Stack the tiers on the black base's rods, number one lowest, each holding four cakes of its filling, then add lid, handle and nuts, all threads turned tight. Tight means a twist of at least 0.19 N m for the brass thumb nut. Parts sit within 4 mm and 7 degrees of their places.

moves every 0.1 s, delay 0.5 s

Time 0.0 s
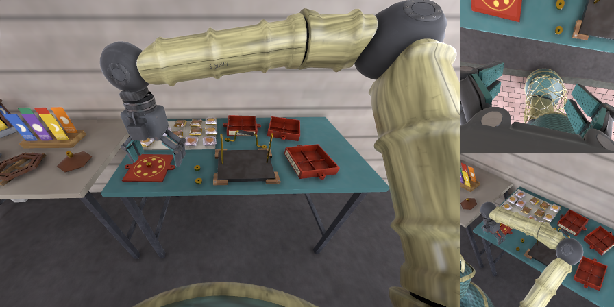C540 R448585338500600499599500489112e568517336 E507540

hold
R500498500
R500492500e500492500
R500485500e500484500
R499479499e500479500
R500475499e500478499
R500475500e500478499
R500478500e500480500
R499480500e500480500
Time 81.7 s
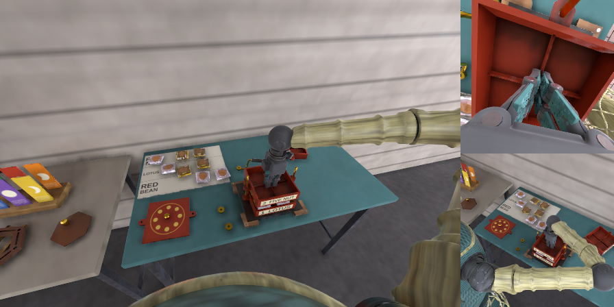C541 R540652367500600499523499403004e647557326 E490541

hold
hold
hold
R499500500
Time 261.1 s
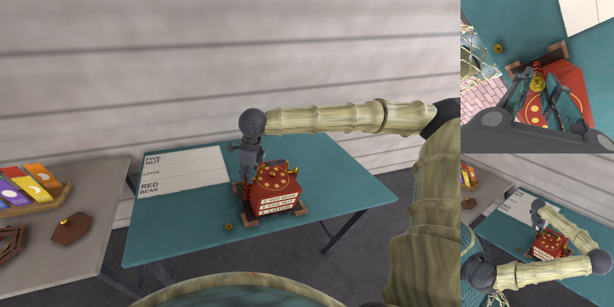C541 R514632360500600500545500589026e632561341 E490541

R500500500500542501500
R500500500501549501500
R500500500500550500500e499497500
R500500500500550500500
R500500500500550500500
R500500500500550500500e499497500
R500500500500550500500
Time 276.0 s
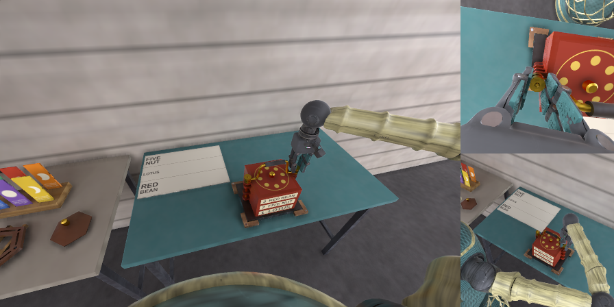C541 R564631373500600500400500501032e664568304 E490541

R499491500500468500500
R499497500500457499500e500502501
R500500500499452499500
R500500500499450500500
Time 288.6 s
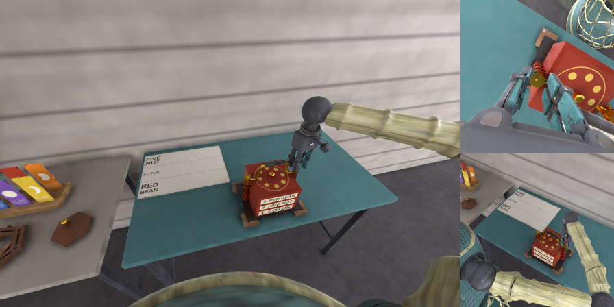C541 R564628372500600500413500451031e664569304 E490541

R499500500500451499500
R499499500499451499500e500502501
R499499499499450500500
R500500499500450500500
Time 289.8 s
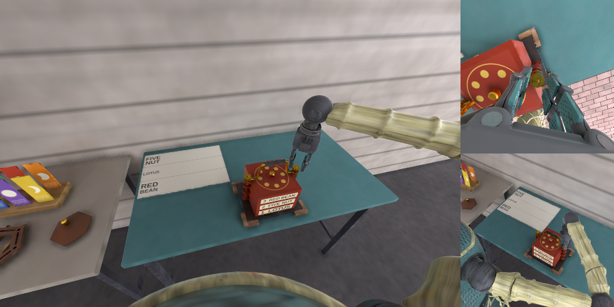C541 R564627372500600500594500465031e664569304 E490541

R499510500500489500500
hold
hold
R499499500500500500464
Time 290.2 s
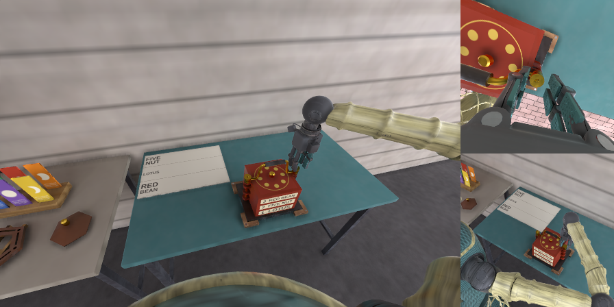C541 R564628372500600500593500537036e664570304 E490541

hold
hold
R500499499
hold
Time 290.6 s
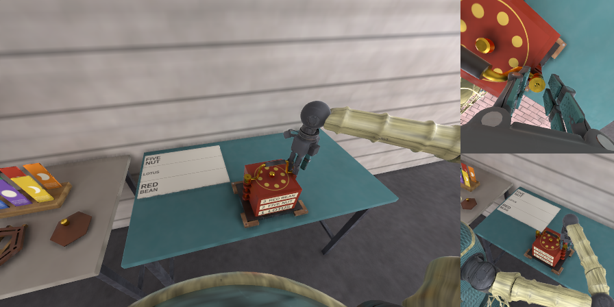C541 R564632372500600500583500556036e664570304 E490541

hold
hold
hold
hold
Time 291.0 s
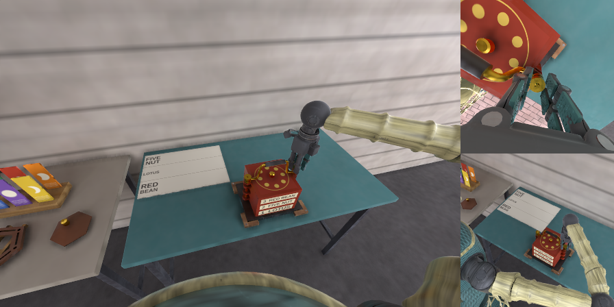C541 R564631373500600500583500556026e664570304 E490541

R500499499500522500500e499503501
R500499499500543500500
R500499499500550500500
R500499499500551500500
R499499499500551500500
R499499499500551500500e501503500
R499499499500551500500
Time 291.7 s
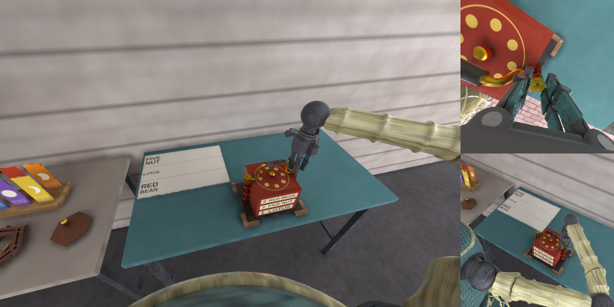C541 R564631372500600500593500536026e664571304 E490541

R499499499501551501500
R499499500501551501500
R499499500500551501500
R499499500500551501500
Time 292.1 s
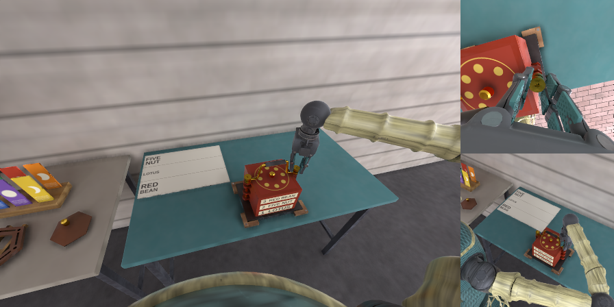C541 R564632372500600500592500461026e664570305 E490541

R499499500501551500500
R499499500501551500500e500501500
R499499500501550500500
R499499500501550500500
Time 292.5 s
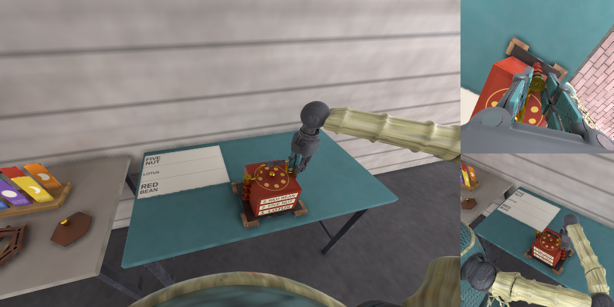C541 R564632372500600500538500408026e664571305 E490541

R499499500501551500500
R499499500501551500500
R499499500501551500500e501502499
R499499500501551500500
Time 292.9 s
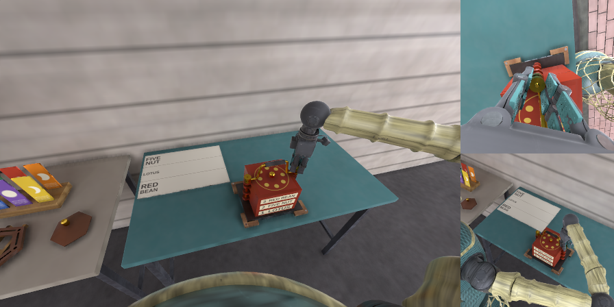C541 R565632372500600500463500407026e664570305 E490541

R499499500501547500510
R499499500501529500506
R499499500501511500500
hold
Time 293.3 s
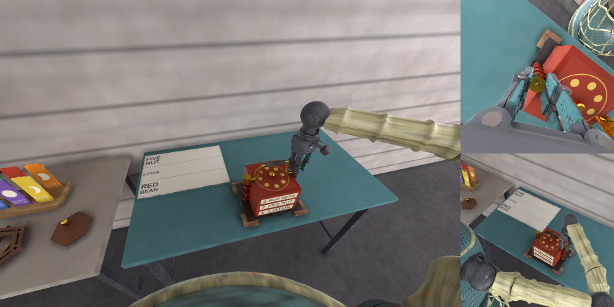C541 R565632372500600499409500459026e664569305 E490541

R500498500500498500500
R500491500500491500500
R499486500500482500500
R499489499500468499500
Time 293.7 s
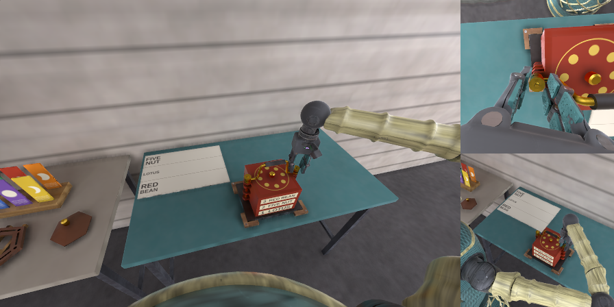C541 R564632372500600500401500513032e664569304 E490541

R499496500500456499500e500502501
R499500500500451500500
R500501500499450500500
R500500499500450499500
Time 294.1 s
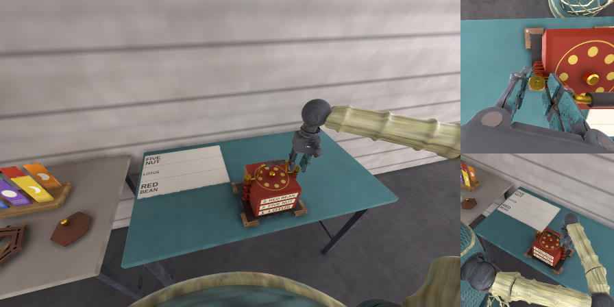C541 R564629372500600500400500504032e664569304 E490541

R499499500500450499500
R499499500500450500500
R500499500500450500500e501503499
R500500499500450500500
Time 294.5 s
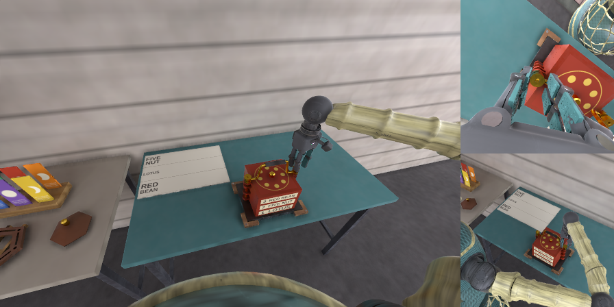C541 R564627372500600500418500442032e664569304 E490541

R499500500499450500500
R499500500499450499500
R499500500500450499500e500503501
R499499499500450500500
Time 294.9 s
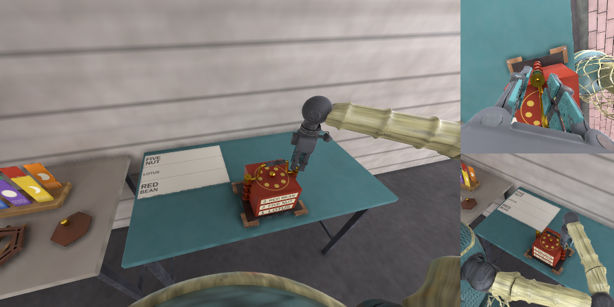C541 R564627372500600500481500402032e664569304 E490541

R500500499500450500500
R500499500500450500500
R499499500500450499500
R499499500500450499505e500503501
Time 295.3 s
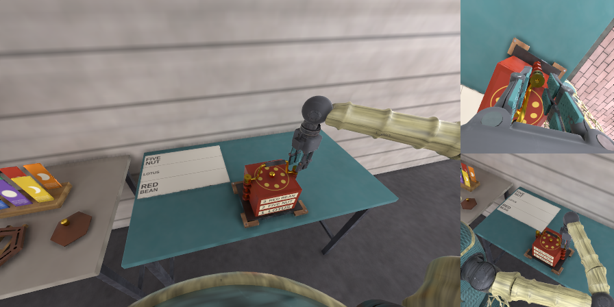C541 R564628372500600500554500416032e664569304 E490541

R499500500500450500500
R500502500500453500500
R500508499500464500500
R499513499500477499500
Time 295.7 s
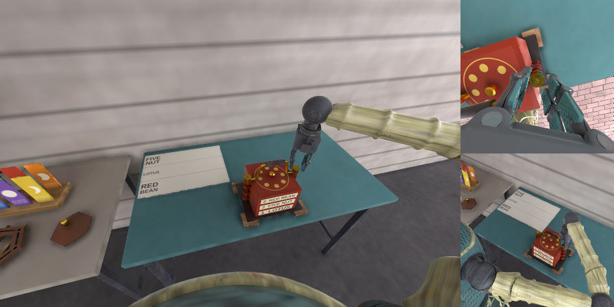C541 R564627372500600500597500476032e664570304 E490541

R499509500500489499500
R499503500
hold
R500499499500501500463
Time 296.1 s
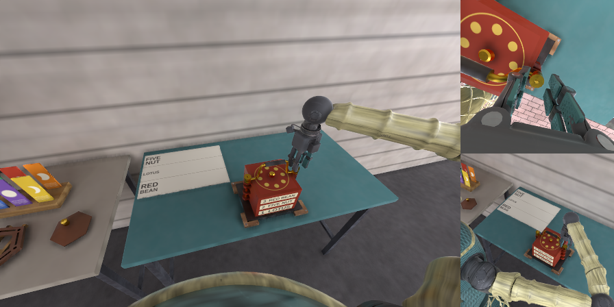C541 R564628373500600500589500546037e664570304 E490541

R500499500
hold
hold
hold
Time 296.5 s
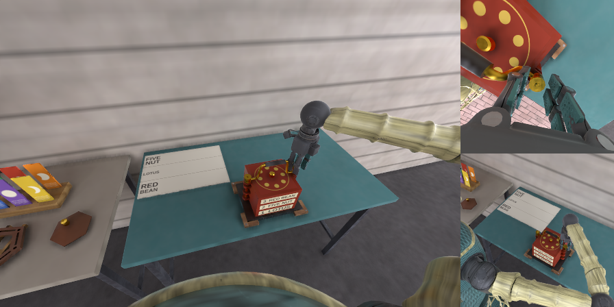C541 R564632372500600500581500558037e664571305 E490541

hold
hold
hold
R499500500500503500500
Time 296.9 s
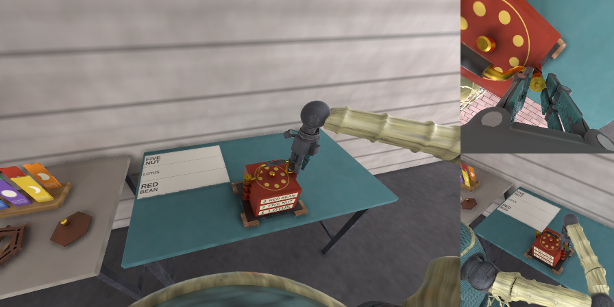C541 R564631372500600500582500558026e664571305 E490541

R499500500500521500500
R499500500500541501500
R499499500500549501500e501502499
R499499500500550500500
R499499500501551500500
R499499500501551501500
R499499500501551501500
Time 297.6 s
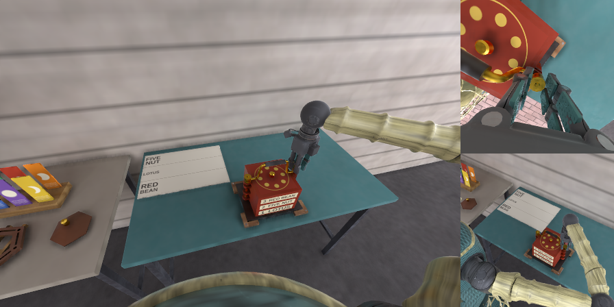C541 R564631372500600500589500546025e664571305 E490541

R499499500501551501500e500501499
R499499500501551501500
R499499500501551501500
R499499500501551500500
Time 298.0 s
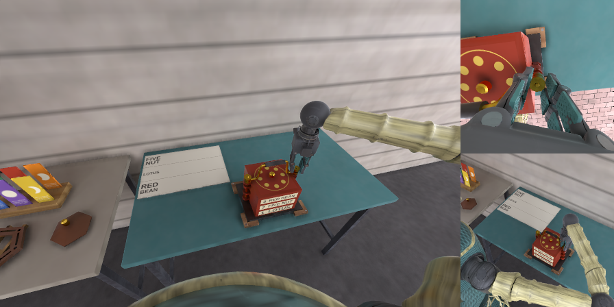C541 R564632372500600500596500473025e664571305 E490541

R499499500501551500500e502502499
R499499500501551500500
R499499500501551500500
R499499500501551500500
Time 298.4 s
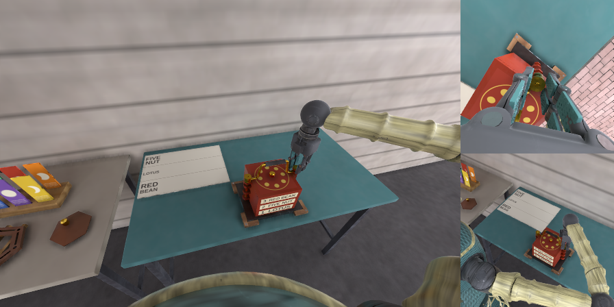C541 R564631372500600500550500413025e664570305 E490541

R499499500501551500500
R499499500501551500500
R499499500501551500500e501503499
R499499500501551500500
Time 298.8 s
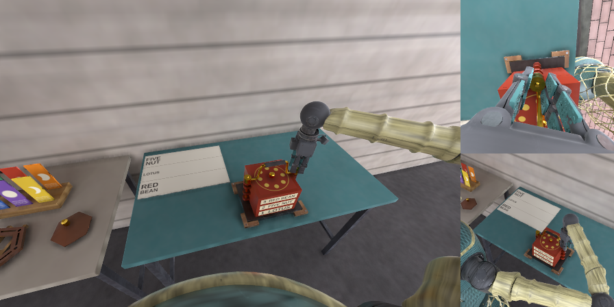C541 R564632372500600499475499403025e664571305 E490541

R499499500501547500510
R499499500501529500506
R499499499501511500500
R500500499500502500500
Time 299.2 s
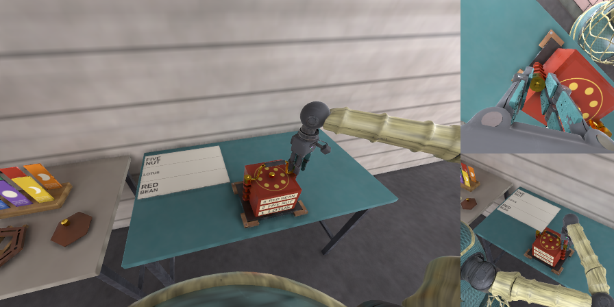C541 R564632372500600499414500449025e664570305 E490541

R500498500500498500500
R500492500500491500500
R499486500500482500500
R499489499500469499500
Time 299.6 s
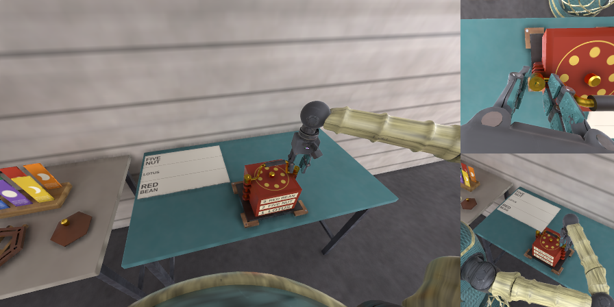C541 R564632373500600500400500510035e664570305 E490541

R499496499500457499500
R500500500500452500500e501503499
R500500500499451500500
R500500499499450499500
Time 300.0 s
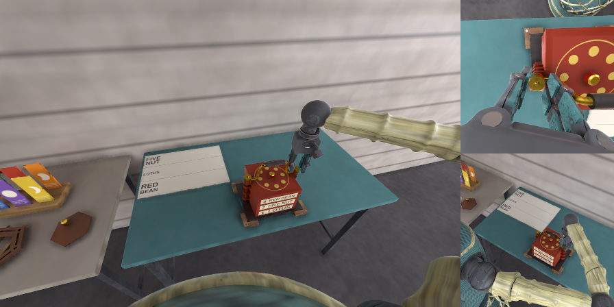C541 R564630372500600500400500506032e664570304 E490541

R499499500500450500500
R499499500500451500500e500503500
R499500500500451500500
R499500500500450499500
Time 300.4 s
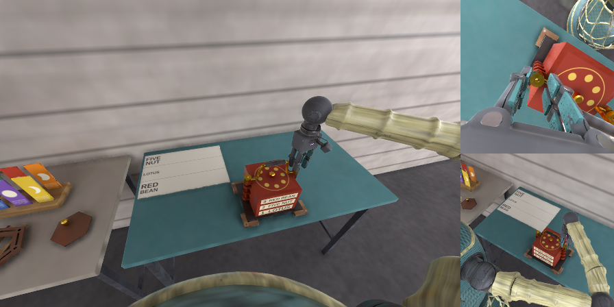C541 R564628372500600500414500450032e665570304 E490541

R499499500500450499500
R499499499500451500500
R500500499500451500500e501504499
R500500500500451499500
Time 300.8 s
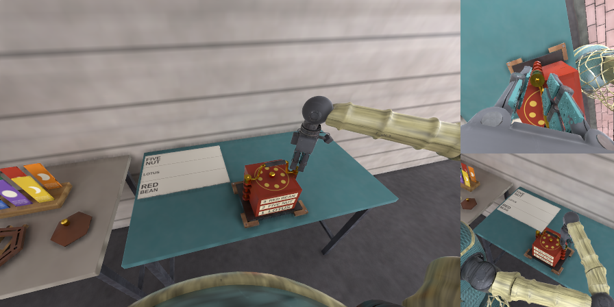C541 R565628373500600500471500404032e664570304 E490541

R500500500499451499500
R499499500499450500500
R499499499500450500500
R500500499500451500505e500504500
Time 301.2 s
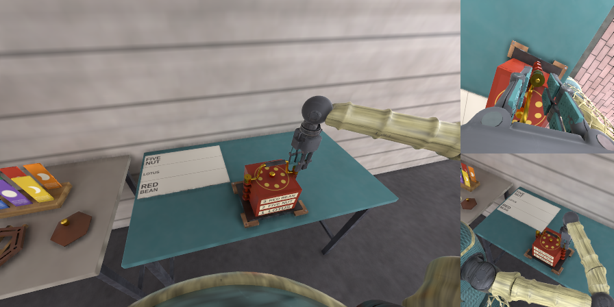C541 R564627372500600500545500411032e664570304 E490541

R500500500500451499500
R499502500500453500500
R499508500500464500500
R499513499500478500500
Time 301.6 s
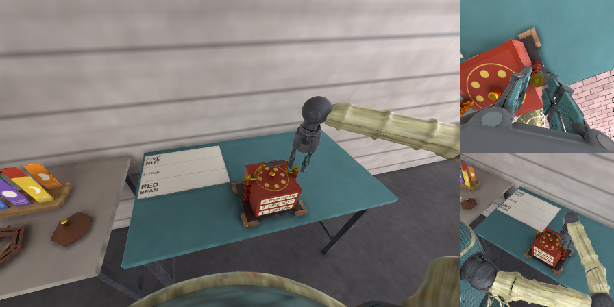C541 R564628372500600500594500465032e664571304 E490541

R499509500500489500500
hold
hold
R500499499500501500464
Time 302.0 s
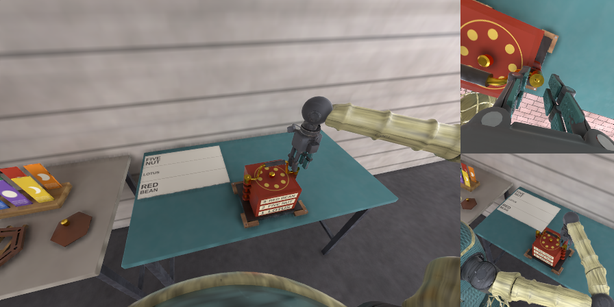C541 R564628372500600500593500537037e664571304 E490541

hold
hold
R499500500
hold
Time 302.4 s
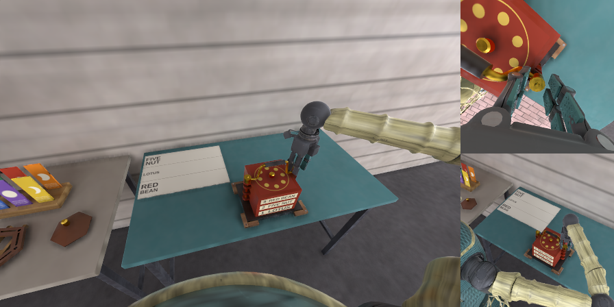C541 R564632372500600500583500556037e664572304 E490541

hold
hold
hold
hold
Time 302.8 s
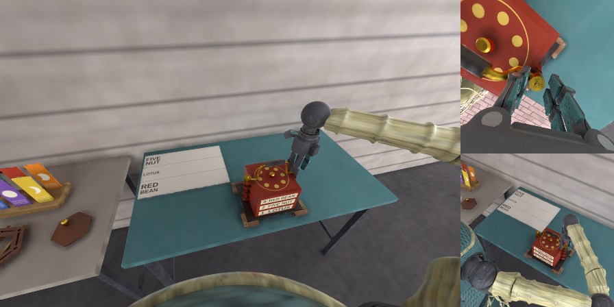C541 R564632372500600500583500556037e664572304 E490541

hold
hold
hold
hold
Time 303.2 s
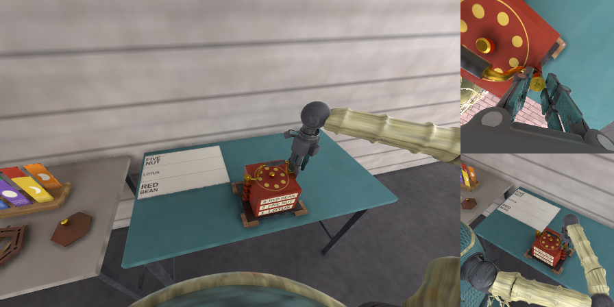C541 R564632372500600500583500556026e664572304 E490541

R499500500500521500500
R499500500500543500500
R499500500500550500500e500500500
R499500500500550500500
R499499500500551500500
R499499500501551500500e499501501
R499499500501551500500
R500499500500551500500
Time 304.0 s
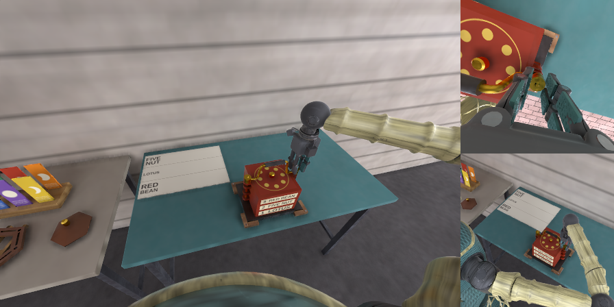C541 R564632373500600500598500517026e664572305 E490541

R499499500500551501500
R499499500501551501500
R499499499501551500500e500502500
R499499499501551500500
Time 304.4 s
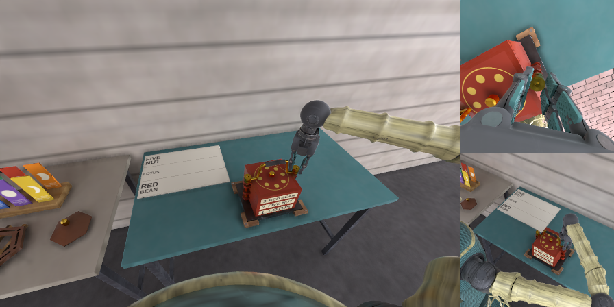C541 R564631372500600500583500444025e664571305 E490541

R499499500501551500500
R499499500501551500500
R499499500501551500500
R499499499501551500500
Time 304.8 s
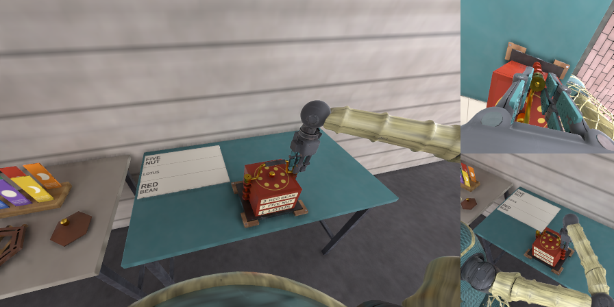C541 R564631372500600500520500402025e664570305 E490541

R499499499501551500500e501502499
R499499499501551500500
R499499500500551500500
R499499500500547500510
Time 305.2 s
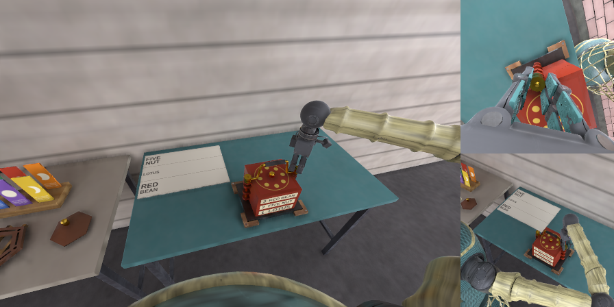C541 R564632373500600499446500416025e664571305 E490541

R499499500500529500506
R500499499500510500500
hold
R500498500500499500500
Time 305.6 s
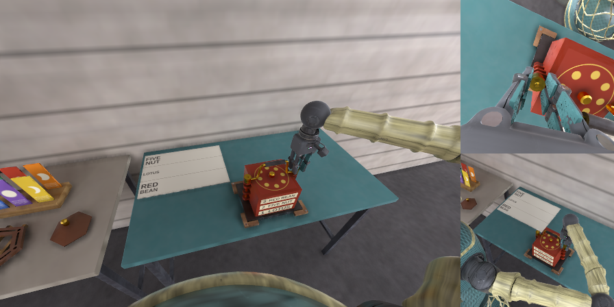C541 R564632372500600500402500478025e664571304 E490541

R499492500500492500500
R499487500500482500500
R499490499500468500500
R499496499500456500500e500502500
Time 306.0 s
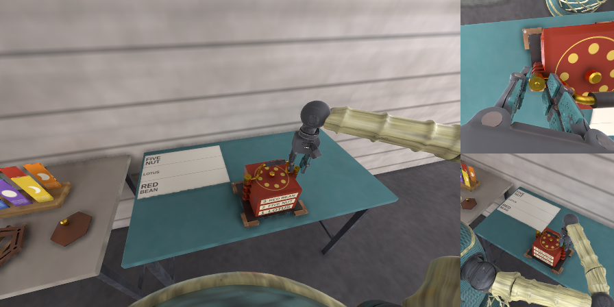C541 R564631372500600500401500514032e664570304 E490541

R499499500500451499500e500503501
R500500500500451499500
R500499500500450500500
R499499500500450500500
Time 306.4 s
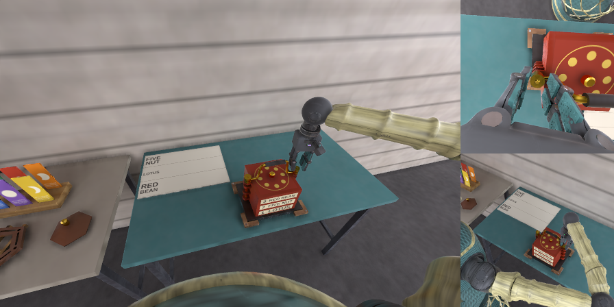C541 R564628372500600500400500494032e664569304 E490541

R499500500500450500500e499502501
R499500500499450499500
R500500499499451499500
R500499499500451500500
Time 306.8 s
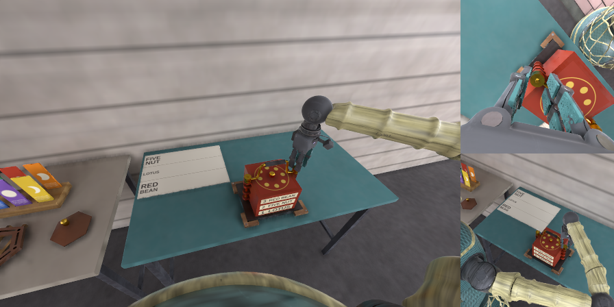C541 R564627372500600500430500429032e664569304 E490541

R499499499500450500500e502505499
R499500500500450500500
R500501500500450500500
R500500500500450499500
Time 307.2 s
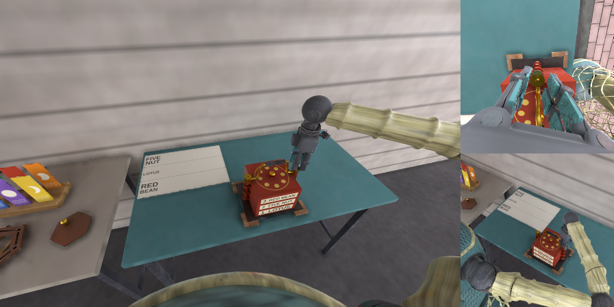C541 R564627372500600500498500400032e664570304 E490541

R499499499500451499500
R499499500500451500500
R499499500500450500505
R500499500500450499500e499502501
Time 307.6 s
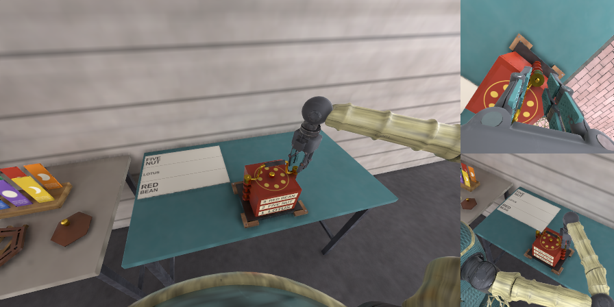C541 R564628372500600500567500426032e664571304 E490541

R499502500500453499500
R499509500499464500500
R499513500500477500500
R500509499500489500500
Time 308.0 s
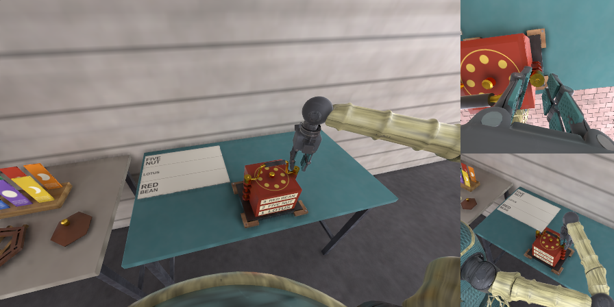C541 R565628372500600500600500492032e665571304 E490541

hold
hold
R499499500500501500464
hold
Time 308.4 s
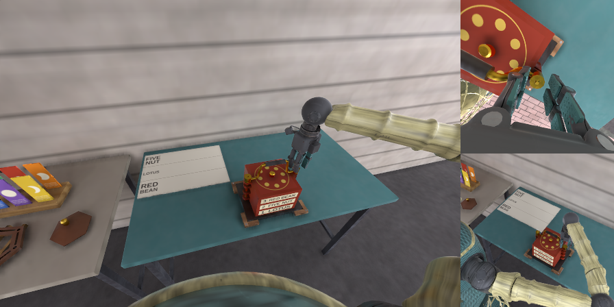C541 R564629373500600500586500551037e664571305 E490541

hold
hold
hold
hold
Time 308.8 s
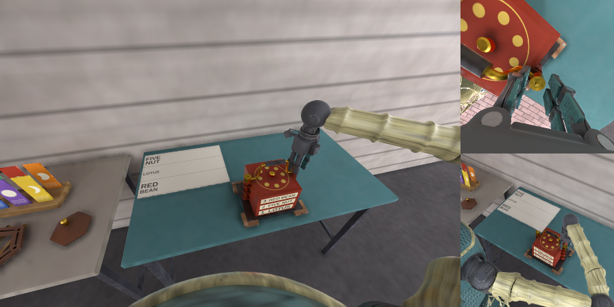C541 R564631372500600500583500556037e664571304 E490541

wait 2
R499500500500521500500
R499500500500543500500e500503501
R499500500500551500500
R499500500501552500500
R500500500501552500500
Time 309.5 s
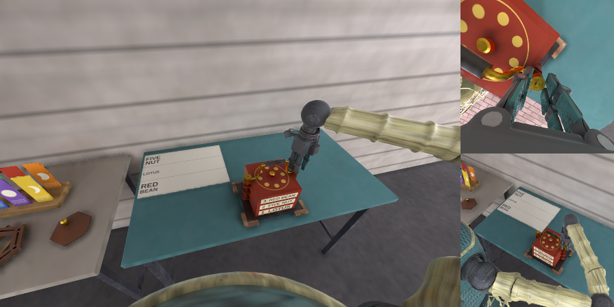C541 R564631372500600500583500556026e664571304 E490541

R500500500500552500500
R500500500500552500500
R499500500500551500500e501502500
R499500500500551501500
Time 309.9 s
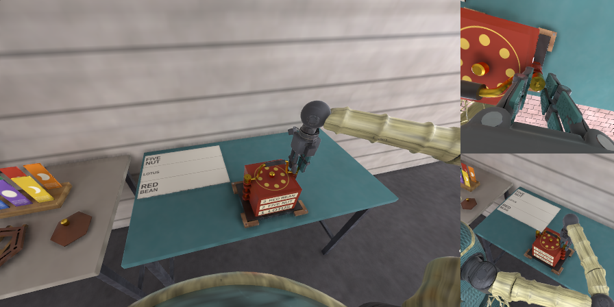C541 R564632372500600500600500508026e664572305 E490541

R499500500501552501500
R499500500501552500500
R499500500501552500500
R499500500501552500500
